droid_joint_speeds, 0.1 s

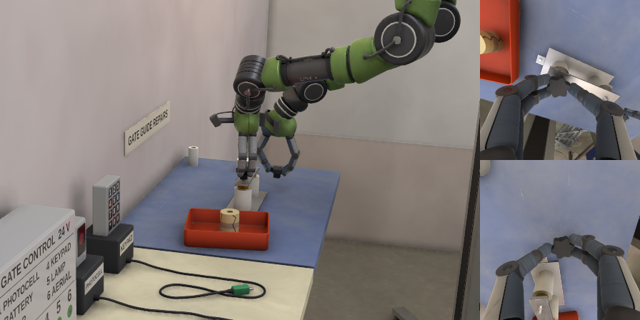R joints -16 -10 77 -22 -30 -148, 416 -146 54, 0 0 -100, -100 2 0, 25, tips 0 -20 143, 12 21 146, -12 23 146. L joints -15 2 74 38 -59 107, 464 58 106, -1 2 -100, 30 -95 -2, 24, tips 0 20 144, 12 -22 146, -12 -20 145. Torso joints 839. Base. Camera 160 1812 633, 17 -95 -27, -98 -19 4

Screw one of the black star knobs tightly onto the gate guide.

[0.24, 0.26, 0.12, 0.25, -0.35, -0.33, 0.92, 0.000, 0.000, 0.000, 0.000, 0.000, 0.000, 0.000, 0.000, 0.000, 0.08, 0.01, 0.02, -0.04, -0.47, -0.54, 0.92, 0.000, 0.141, 0.070, 0.000, -0.129, 0.070, 0.000, -0.120, 0.050, 0.000, 0.000, 0.000, 0.00]
